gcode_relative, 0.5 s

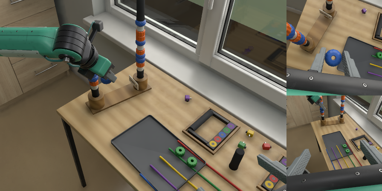R 434 -220 393, 43 79 -44, 90 -40 16, 110. L 589 256 244, 52 3 -85, 7 -100 1, 37. Base. Camera 160 -249 817, 54 45 -71, 65 -76 1

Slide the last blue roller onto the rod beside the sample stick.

T2 G91 G1 X-13.3 Y63.0 Z90.5 A-0.2 B-0.2 C2.3 S26.8
